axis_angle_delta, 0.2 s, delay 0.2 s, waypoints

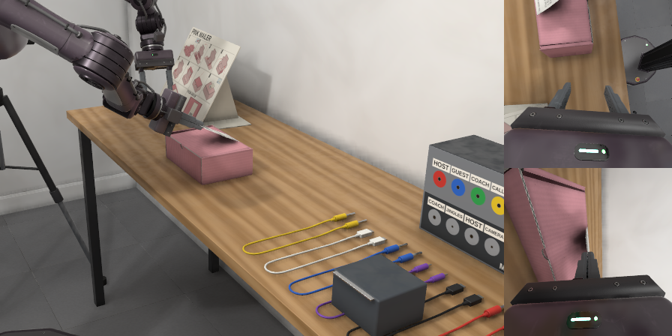R 528 148 932, 81 34 -47, 43 19 88, 0. L 426 387 960, 8 -42 -90, -98 -18 0, 64. Base. Camera 438 -1463 1446, 14 92 -37, 99 -14 1

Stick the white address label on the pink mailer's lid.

right position: -1.2 -0.4 -3.3; rotation: 0.62 0.03 -0.79 0.9; gripper: 0.0
left position: 0.0 0.1 0.0
base: 0.1 -0.1 0.0
